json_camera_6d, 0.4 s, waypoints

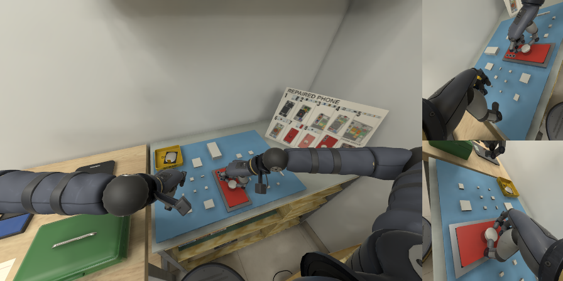R 87 180 579, -3 74 67, -91 -31 29, 16, tips 18 25 107, 17 68 108, 6 44 67, -10 42 59, -22 41 53. L -109 177 461, 0 73 68, -29 65 -70, 28, tips 16 -17 107, 16 -77 107, 6 -43 74, -10 -40 66, -21 -39 60. Base. Camera 1457, 0 -73 -68
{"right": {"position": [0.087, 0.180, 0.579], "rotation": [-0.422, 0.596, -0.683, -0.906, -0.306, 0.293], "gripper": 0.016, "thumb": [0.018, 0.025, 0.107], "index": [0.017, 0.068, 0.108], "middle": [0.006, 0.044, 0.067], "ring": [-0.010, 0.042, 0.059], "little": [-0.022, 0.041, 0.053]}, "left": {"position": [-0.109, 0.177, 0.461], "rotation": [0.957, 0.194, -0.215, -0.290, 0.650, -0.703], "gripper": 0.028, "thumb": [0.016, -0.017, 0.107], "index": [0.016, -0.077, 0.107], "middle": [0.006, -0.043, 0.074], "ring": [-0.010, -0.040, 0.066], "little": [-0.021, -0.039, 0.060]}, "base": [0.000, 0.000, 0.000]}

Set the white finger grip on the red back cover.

{"right": {"position": [0.084, 0.183, 0.577], "rotation": [-0.440, 0.587, -0.680, -0.897, -0.321, 0.303], "gripper": 0.001, "thumb": [0.017, 0.026, 0.105], "index": [0.018, 0.064, 0.106], "middle": [0.006, 0.044, 0.067], "ring": [-0.010, 0.041, 0.060], "little": [-0.021, 0.041, 0.054]}, "left": {"position": [-0.109, 0.177, 0.462], "rotation": [0.957, 0.194, -0.215, -0.289, 0.650, -0.703], "gripper": 0.028, "thumb": [0.016, -0.017, 0.106], "index": [0.016, -0.076, 0.107], "middle": [0.006, -0.044, 0.074], "ring": [-0.010, -0.041, 0.065], "little": [-0.021, -0.039, 0.060]}, "base": [0.000, 0.000, 0.000]}
